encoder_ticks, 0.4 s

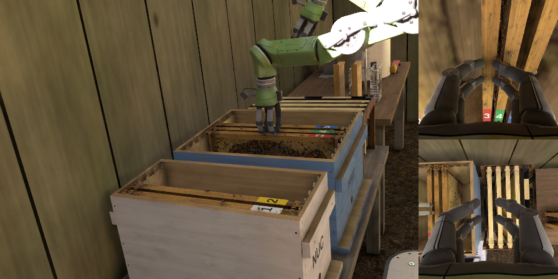R joints 13 -29 84 70 46 -118 119, 547 -276 1045, 50 0 -87, -1 -100 0, 25, tips 18 -21 147, 18 21 147, -18 21 147, -18 -21 147. L joints -17 13 48 25 32 -104 140, 566 47 808, 1 0 -100, 1 -100 0, 11, tips 18 13 144, 18 -14 146, -18 -14 146, -18 16 146. Torso joints 744. Base. Camera 73 1298 1276, 47 -82 -33, -88 -46 -13
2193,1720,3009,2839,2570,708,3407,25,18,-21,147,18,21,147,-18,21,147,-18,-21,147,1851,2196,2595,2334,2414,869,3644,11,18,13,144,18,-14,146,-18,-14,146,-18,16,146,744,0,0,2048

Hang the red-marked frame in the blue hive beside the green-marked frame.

2193,1722,3009,2838,2570,707,3407,25,18,-21,147,18,21,147,-18,21,147,-18,-21,147,1851,2194,2597,2334,2415,868,3645,24,18,21,146,18,-21,147,-18,-21,146,-18,21,147,744,0,0,2048
